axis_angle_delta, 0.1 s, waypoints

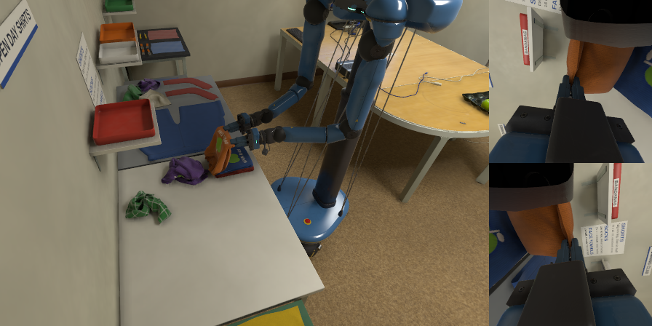R 565 -54 187, 99 13 -9, 9 2 100, 7. L 563 54 186, 99 -10 -9, -9 1 -100, 7. Base. Camera 862 1047 1023, -25 -69 -68, -95 32 3

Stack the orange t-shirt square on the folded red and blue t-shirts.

right position: -2.9 -0.1 -3.0; rotation: -0.19 0.96 0.20 2.4; gripper: 0.1
left position: -2.8 -0.1 -2.9; rotation: 0.05 1.00 0.00 1.9; gripper: 0.5
base: 0.0 -0.1 0.0
